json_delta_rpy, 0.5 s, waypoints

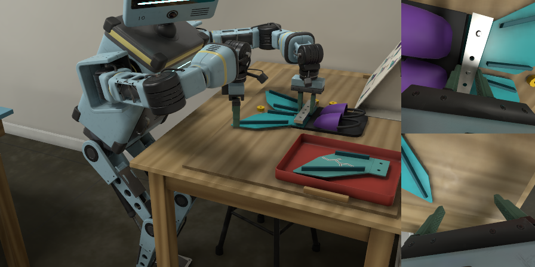R 439 -100 121, 0 0 -100, 43 -90 0, 110. L 589 206 50, 0 0 -100, -100 -1 0, 32. Base. Camera 963 -1298 703, -43 79 -44, 88 47 -3

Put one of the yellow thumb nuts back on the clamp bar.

{"right": {"position": {"x": -0.1, "y": -0.1, "z": 0.1}, "grip": 0.99}, "left": {"position": {"x": 0.0, "y": -0.1, "z": -10.7}, "rotation": {"roll": 0.0, "pitch": 0.0, "yaw": 0.1}, "grip": 0.00}, "base": {"forward": 0.1, "left": -0.1, "turn_left": 0.0}}
